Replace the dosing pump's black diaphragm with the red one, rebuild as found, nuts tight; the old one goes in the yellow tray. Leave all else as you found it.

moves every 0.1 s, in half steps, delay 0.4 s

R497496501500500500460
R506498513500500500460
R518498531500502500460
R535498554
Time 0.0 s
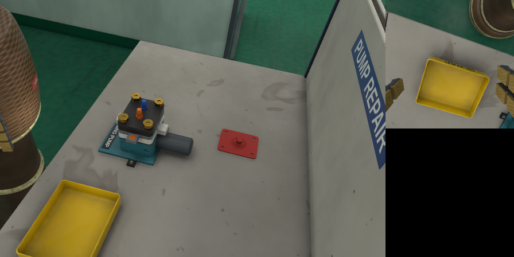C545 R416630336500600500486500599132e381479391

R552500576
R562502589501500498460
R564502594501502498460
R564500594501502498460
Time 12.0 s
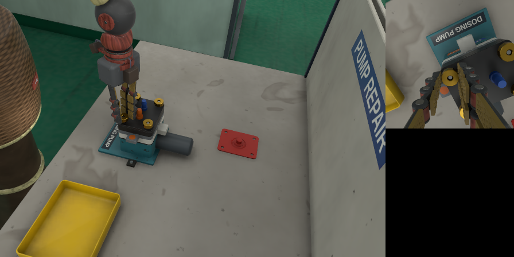C545 R466647405500600500550500587025e413488422

R497496501500384500500
R497496501500384500500
R497496501500384500500
R497496501500384500500
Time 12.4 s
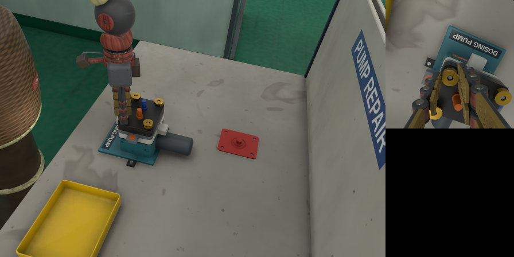C545 R466646405500600500460500592025e413488422

R497496501500386500500
R497496501500386500500
R497496501500384500500
R498496499500384500500
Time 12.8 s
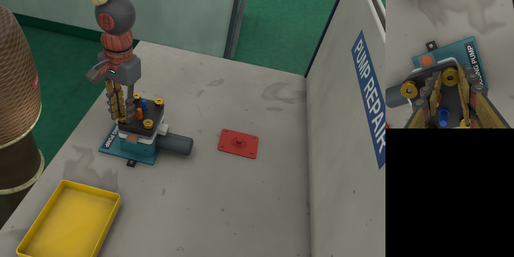C545 R466646405500600500409500541025e413488422

R498496499500386500500
R498496499500392500510
R498496499501430498507
hold
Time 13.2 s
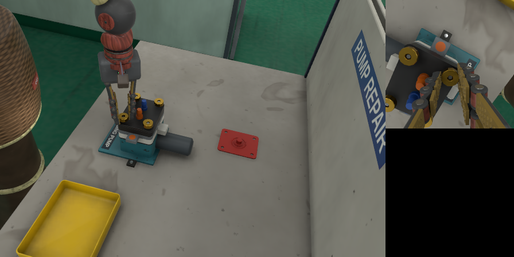C545 R466646405500600500408500460025e413488422

R498496499498496499500
hold
hold
hold
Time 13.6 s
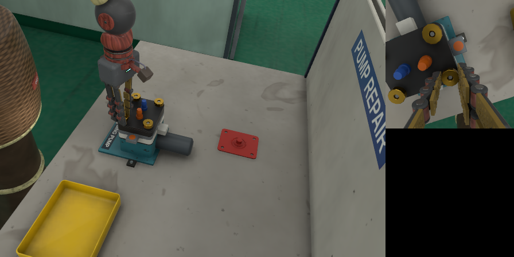C545 R466646405500600500448500414025e412488422

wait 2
R497496501500546500500
R497496501500592500500
R497496501500614500500
R497498501500616500500
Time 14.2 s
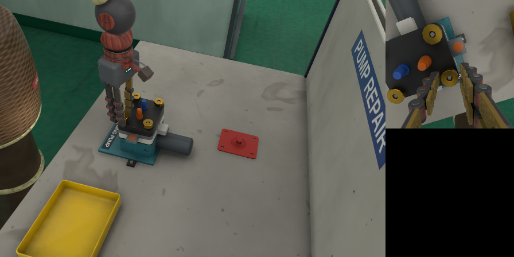C545 R466646405500600499448500414032e412488422

R499498502500616500500
R499498502500614500500
R497496501498614499500
R497496501498616499500
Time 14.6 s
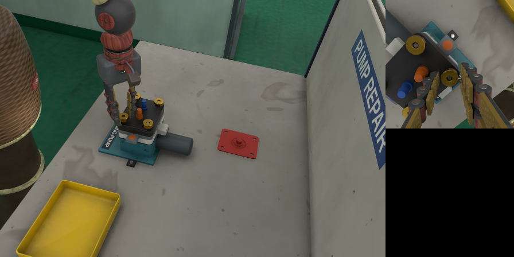C545 R466646405500600500412500452032e412488422

R497496501500616500500
R497496501500614500500
R498496499500614500500
R497496501500616500500
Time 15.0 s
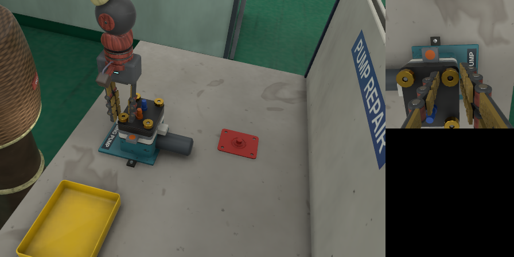C545 R466646405500600500405500532032e412489422

R497498501500616500500
R497498501500614500500
R497496501500614500500
R497496501500616500500
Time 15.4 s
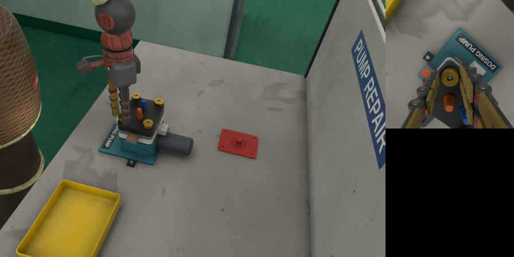C545 R466646405500600500470500595032e412489422

R497496501500616500500
R497498501500614500500
R497498501500614500500
R497498501500614500500
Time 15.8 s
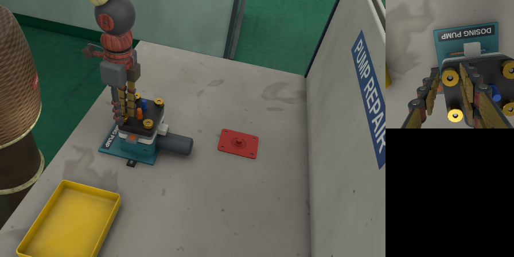C545 R466646405500600500541500591032e412489422

R499496502498616499500
R499496504498616499500
R497496503500614500500
R497496501500614500500
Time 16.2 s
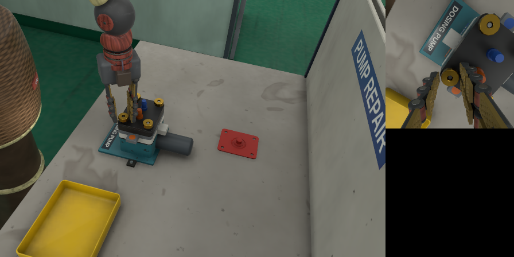C545 R466647405500600500595500531032e412489422

R497496501500616500500
R499498502500616500487
R497498501500614500500
R497498501500606500500
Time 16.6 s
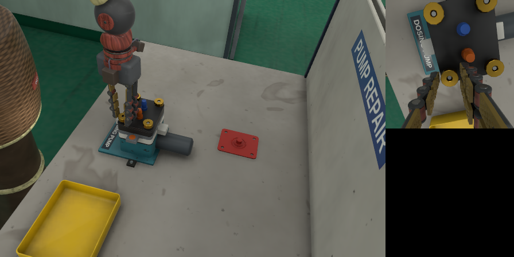C545 R466647405500600500587500450032e412489422

R497496503500570500500
hold
hold
hold
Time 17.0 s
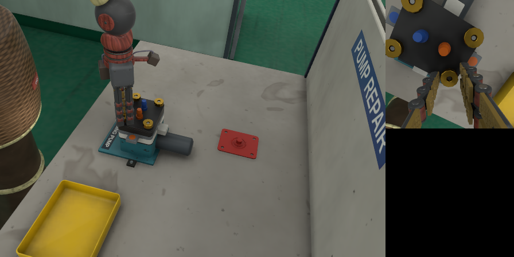C545 R466647405500600500522500402032e412489422

hold
R497496501500500500493
hold
hold
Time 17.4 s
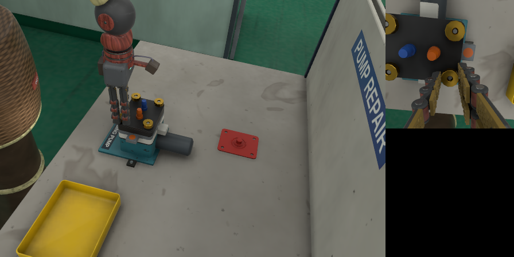C545 R466647405500600500491500400026e412489422

hold
hold
R496496500
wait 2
R496496500500454500500
R496496500500408500500
R496496500500386500500
R496496500500384500500
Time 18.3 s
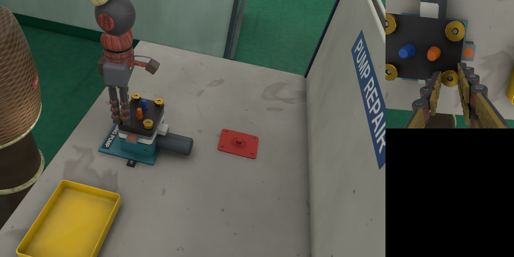C545 R466647405500600500491500400025e412489422

R496496499500382500500
R496496499501382498500
R496496499501384498500
R496496499500384500500
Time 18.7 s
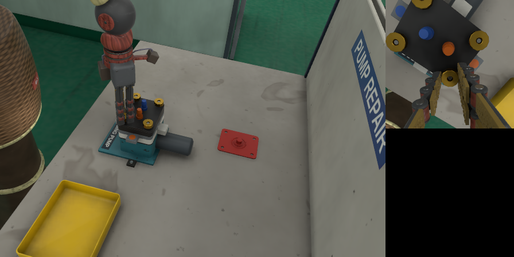C545 R466647405500600500559500420025e412489422

R496496499498384499500
R496496499498384499500
R498496499500384500500
R498496499500382500500
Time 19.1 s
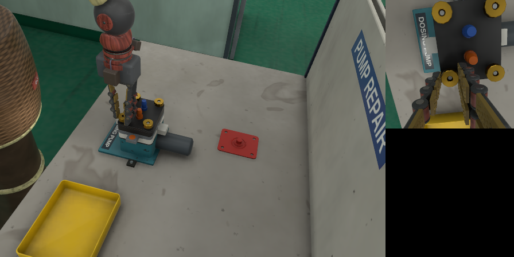C545 R466646405500600501598500480025e412489422

R498496499500384500500
R498496499500384500500
R498496499500384500500
R498496499500384500500
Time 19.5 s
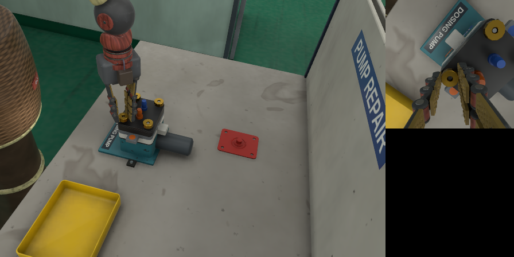C545 R466646405500600500581500559025e412489422

R497496501500384500500
R497496501501384498500
R497496501501386498500
R497496501500386500500
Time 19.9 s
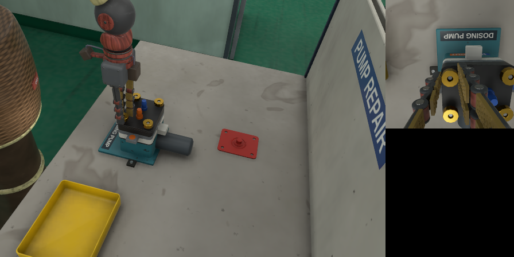C545 R466646405500600500500500600025e412489422

R497496501498384499500
R497496501498384499500
R497496501500384500500
R497496501500384500500
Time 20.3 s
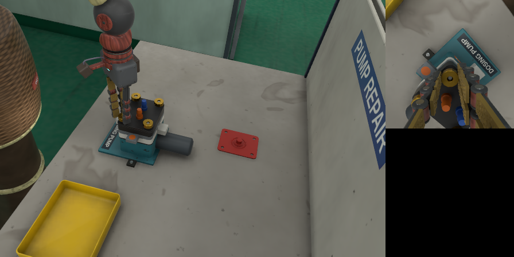C545 R466646405500600500426500568025e412489422

R496496500500386500500
R496496500498386499500
R496496500498384499500
R496496500500392500510
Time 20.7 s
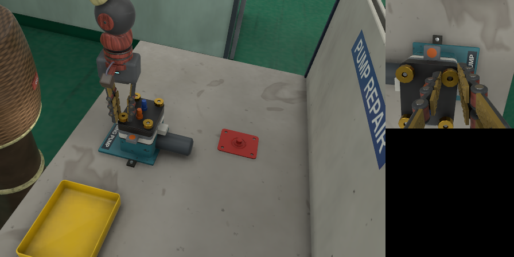C545 R466646405500600500400500501025e412489422

R496496500500432500507
R496496500500472500500
hold
hold
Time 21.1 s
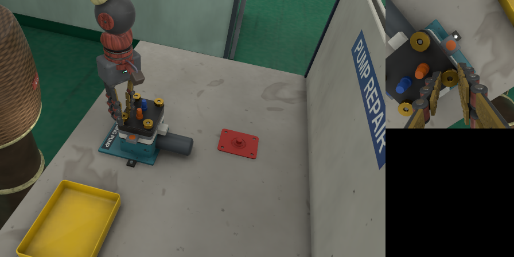C545 R466646405500600500439500421025e411489422

hold
hold
hold
hold
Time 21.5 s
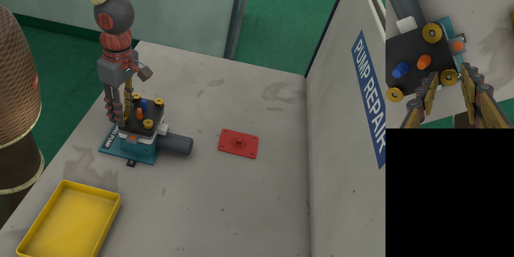C545 R465646405500600500449500414035e411489422

R497496501500546500500
R497496501500592500500
R497496501500614500500
R497496501500614500500
R497498501500614500500
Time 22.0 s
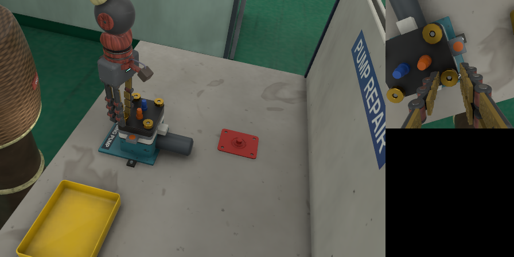C545 R466646405500600500449500414032e411489422

R497498501500614500500
R497496501500614500500
R499496502500614500500
R497496501500614500500
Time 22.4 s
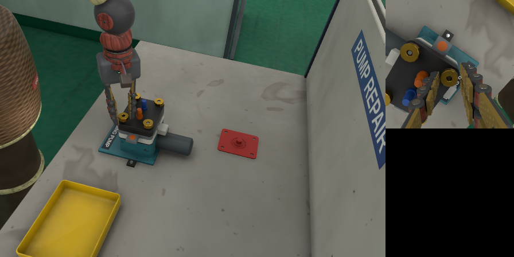C545 R466646405500600500402500480032e411489422

R497498501499614502500
R497498501499614502500
R499498502500614500500
R497496501500614500500
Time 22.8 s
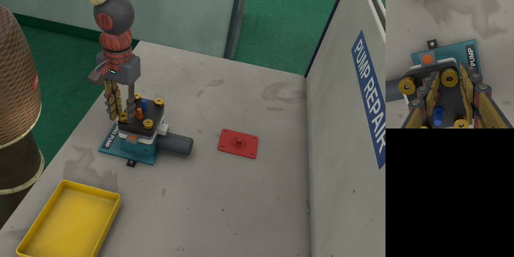C545 R466646405500600500413500550032e411489422

R496496500500614500500
R497496501500614500500
R497496501500614500500
R497496501500614500500
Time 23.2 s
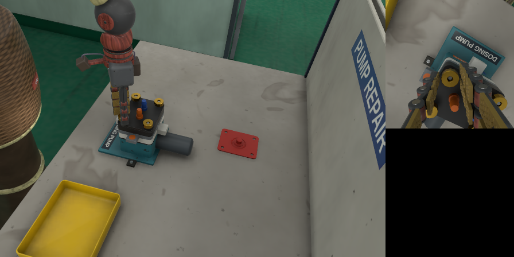C545 R466646405500600500478500598032e412489422

R497498501500614500500
R497498501500614500500
R497498501500614500500
R497496501500614500500
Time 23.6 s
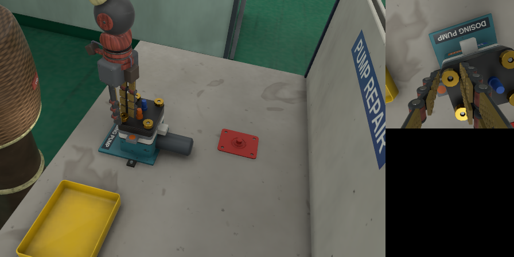C545 R466646405500600500565500576032e411489422

R497496501500614500500
R499496502500614500500
R499498504500614500500
R497498503500614500500
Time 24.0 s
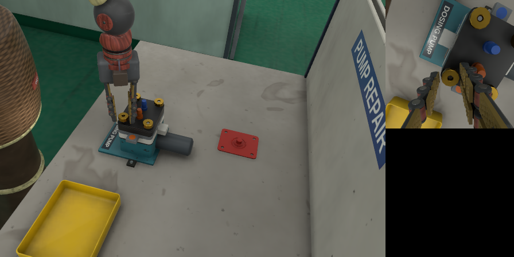C545 R466646404500600500600500504032e411489422

R497496501500614500482
R497496501500614500500
R499496502500606500500
R497498501500568500500
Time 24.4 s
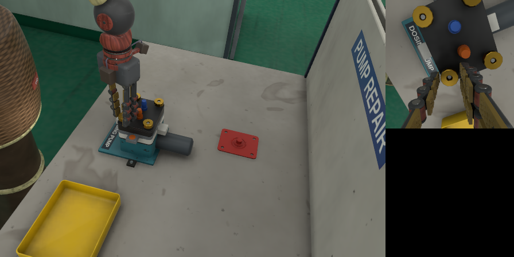C545 R466646405500600500570500429032e411489422

R497496501500528500500
hold
hold
hold
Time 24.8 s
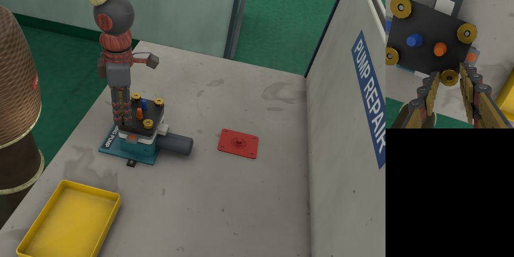C545 R466646405500600500508500400032e411489422

hold
R498496499498454499500
R498496499498408499500
R498496499498386499500
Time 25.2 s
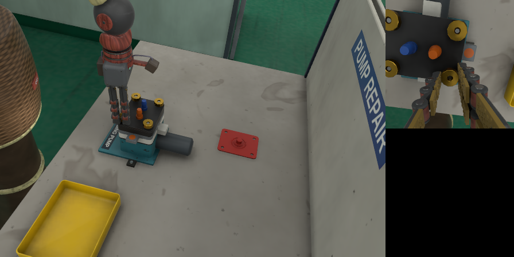C545 R466646405500600501495501400025e411489422

R498496499498386499500
R497496501498386499500
R497496501500384500500
R497496501500384500500
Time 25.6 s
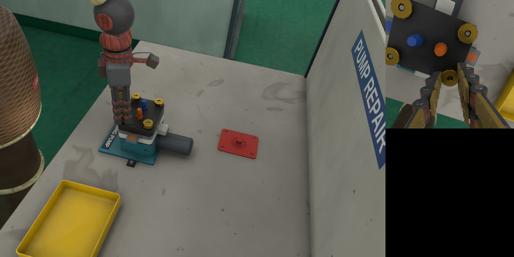C545 R466646405500600500527500404025e411489422

R497496501500386500500
R497496501500386500500
R497496501501386498500
R497496501500386500500
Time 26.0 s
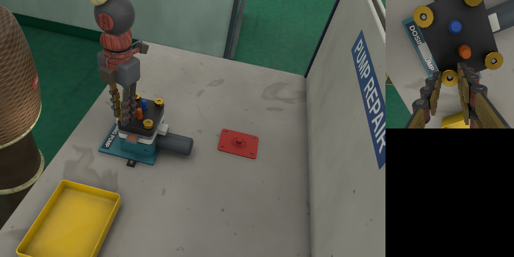C545 R466646405500600500593500464025e411489422

R497496501500386500500
R496496500500386500500
R496494500500386500500
R496494500500386500500
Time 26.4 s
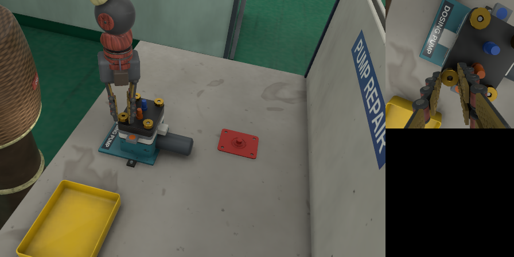C545 R466646405500600500594500535025e411489422

R496494500500386500500
R496494500500386500500
R496494500500386500500
R496494500500386500500
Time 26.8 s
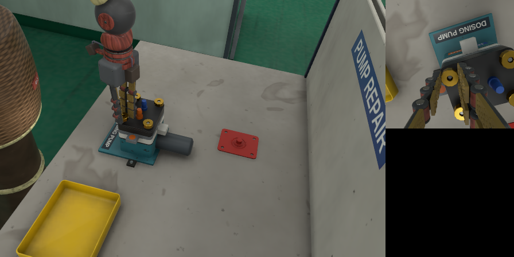C545 R466646405500600500528500596025e411489422

R496494500500386500500
R496494499500386500500
R496494499500386500500
R496494499500384500500
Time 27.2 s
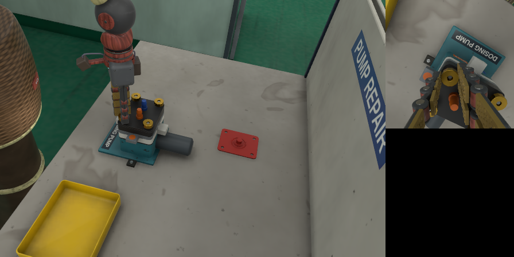C545 R466646405500600500449500586025e411489423

R496494499500384500500
R496492499500386500500
R496492499500386500500
R496492499498386499500
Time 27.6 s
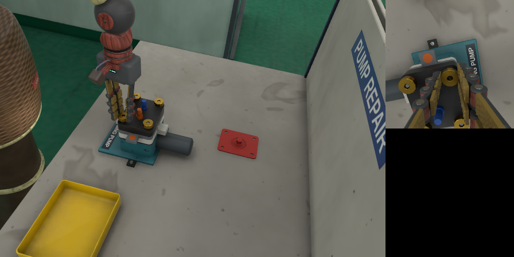C545 R466646405501600500402501521025e411489422

R498494499498394499500
R498494499499432502500
R498496499500474500500
hold
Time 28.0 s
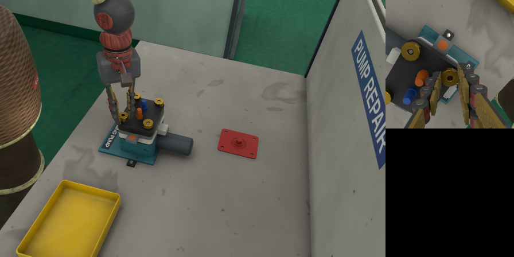C545 R466646405500600501419501442025e411489422

R498496499498500499500
hold
hold
R498478499
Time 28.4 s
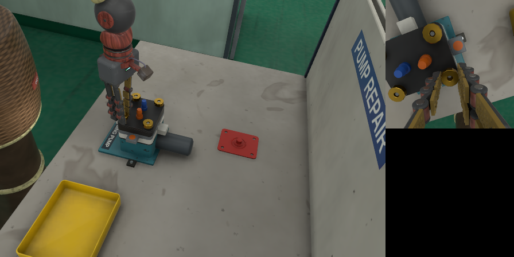C545 R466645405500600500448500414025e411488422

R498460499500504500500
R498452499500516500500
R491458501500530500500
R460470497500536500500
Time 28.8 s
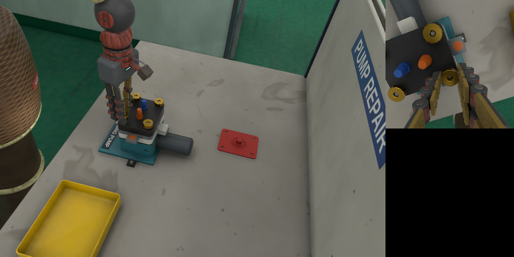C545 R466645405500600500448500414025e410488423

R425486494500538500500
R409502492500538500500
R411514491500538500500
R422530491499538502500
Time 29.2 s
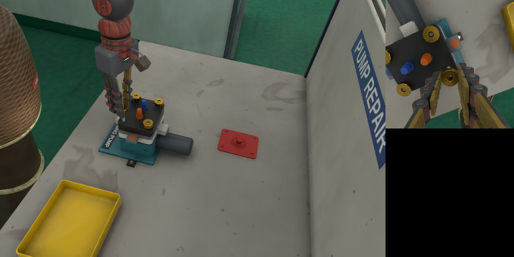C545 R465637404500600500437500423025e404482424

R434544493499538502500
R446560496499538502500e525526473
R457570496500538500500e536536469
R469576496498538499500e546550471
